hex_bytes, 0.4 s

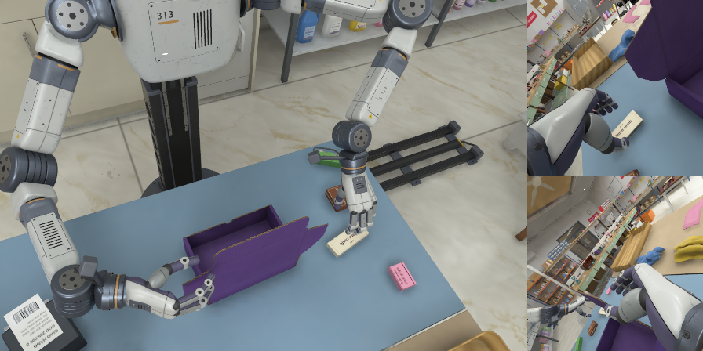R -51 760 308, 74 14 66, 66 5 -75, 30, tips 15 25 125, 21 69 125, 4 69 126, -13 69 121, -27 72 110. L 292 923 531, -1 100 -5, -34 4 94, 60, tips 15 -9 124, 21 -84 126, 4 -84 126, -13 -85 121, -28 -87 109. Base. Camera 1856, 7 81 57, 100 -9 0

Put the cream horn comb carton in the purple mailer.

800800800800800800B0B8008008008008008008008008008008008008008008006F17379D37907A44E55E4800800800800800800800800800800800800800800800800800800
